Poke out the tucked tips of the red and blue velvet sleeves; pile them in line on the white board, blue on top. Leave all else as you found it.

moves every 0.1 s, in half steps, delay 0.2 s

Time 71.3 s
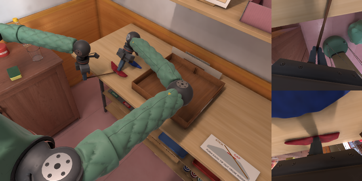C550 R479709471459582460570500429000e551652376 L427706453489599496528500404007e309642469

L498496589502550499500
L503496564502538499500
L504498531500520500500
hold
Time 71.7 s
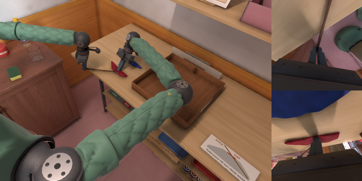C550 R479709471459582459570500429000e551653376 L426706472489599501492500400007e306641469

hold
hold
hold
hold
hold
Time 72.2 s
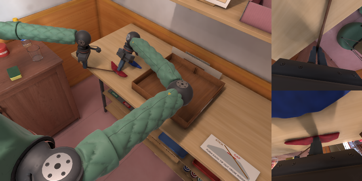C550 R479709471459582459570500429000e551653376 L426706473489599501489500401007e306641469

L503496498
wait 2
L501498497
hold
L508498497
L518500498502502499500
L528502498501502497500
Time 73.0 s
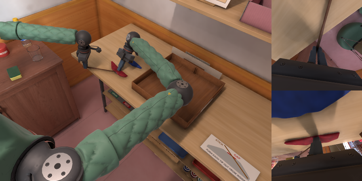C550 R479709471459582459570500429000e551653376 L426706473489599501489500401007e307641469

L536504502501504497500
L535504508501508497500
L528502512501514497500
L521500517501516497500e528502505
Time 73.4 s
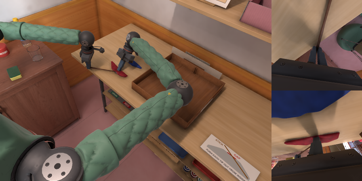C550 R479709471459582459570500429000e551653376 L433707474490600501486500401007e313642470

L522500519501518497500
L527500518501522497500
L536498517499524498500
L539496514500524500500
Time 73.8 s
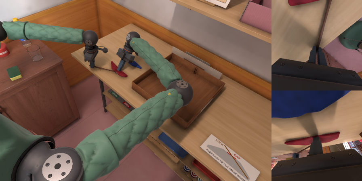C550 R479709471459582459570500429000e551653376 L437708477492600502475500403007e315642471

L539496507500522500500
L536498500502518499500
L533498495502514499500
L529498490500510500500
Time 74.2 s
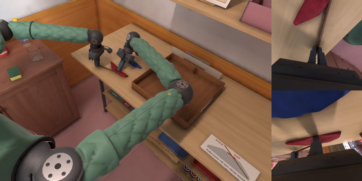C550 R479709471459582459570500429000e551653376 L445708480493600503459500409007e322642472

L531496488500510500500
L528496488500510500500e536500507
L524496489
L516496491499506498500
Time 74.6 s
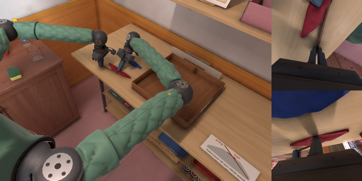C550 R480709470459582459570499429000e551652376 L452708479493600504453500412007e330642473

hold
hold
hold
hold
L488498501499500498500
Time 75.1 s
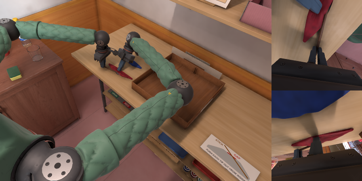C550 R480709470459582459570499429000e551652376 L453708478493600504451500413007e331641473

L472498505499494498500
L449496511500488500500
L431494513501480502500
L419492502501474502500
Re490514510 L411490491501470504500e432496489
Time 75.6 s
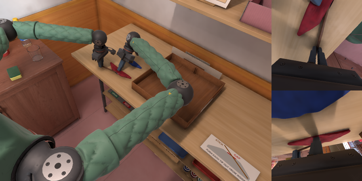C550 R480709470459582459570500429000e551652376 L448708480493600504455500411007e326642472

L411486473502470506500e433492488
R499498498 L415482464500470507500e440494488
R500478500502502499500e491510508 L424476460500472507500e448494487
R501456502502506499540e496480508 L433468466500478507500
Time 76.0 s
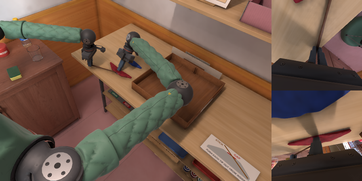C550 R480709471459582459570500429000e551653376 L429706477490599503476501403007e307640469

R501442502503516498540 L450464491499500503500
R499442503507530493540 L466468521499522498500
R497464499510548486540 L482484549499544496500
R496484501512564479530 L496500561498554494500e494508499
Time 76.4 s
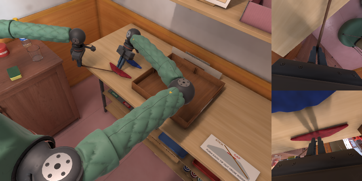C550 R479701471458583464564500423030e554647374 L416700474487599502483500401007e296637466

R496496501512574475500 L507508560498556494500e506506501
R496494501508574473500 L514506549498548494500
R498498497504576471500 L510506529499532496500
R499488498501576470500e499444498 L506494513501514497500
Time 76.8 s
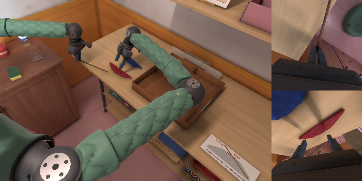C550 R478698472461592490524500403070e561640365 L415701485492600504449500414007e295638465

R497494492497574471500e487448513
R499494491492574471500e478452525
R499496488489576474500e471456532
R500494490486572476500e468458534
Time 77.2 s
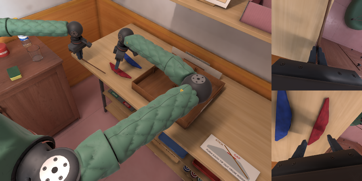C550 R478697472481598505471500404070e560627366 L416701488494600505441501419007e295638465

R499494488486560480500
R500494490489544488500
R500496493495522493500
R502496496498508497500
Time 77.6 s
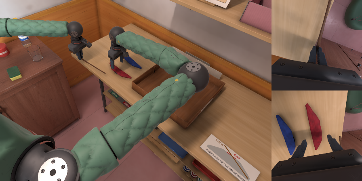C550 R478697470498600501430500428070e555619370 L416701489494600505441500419007e295638465

hold
hold
hold
hold
